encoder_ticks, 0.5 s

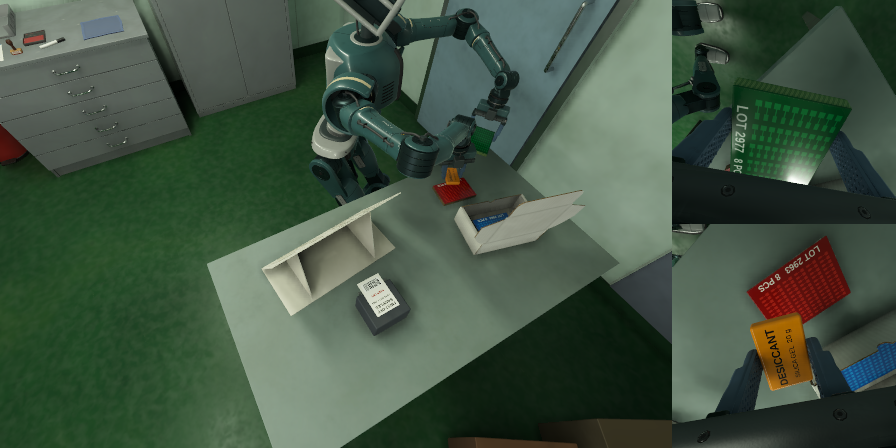R joints 108 45 -116 120 -93 68 -33, 413 -162 139, 14 3 -99, 94 30 15, 45. L joints 94 33 -103 88 103 -71 -47, 500 111 122, -4 -21 -98, 99 -16 0, 95. Torso joints 413. Base. Camera 257 -1029 988, -16 53 -83, 95 31 1
3282,2556,725,3415,992,2821,1669,45,3115,2425,873,3050,3219,1245,1510,95,413,0,0,2048

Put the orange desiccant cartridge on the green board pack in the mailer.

3282,2557,724,3415,992,2821,1668,37,3115,2425,874,3050,3220,1245,1509,87,413,43,38,1909
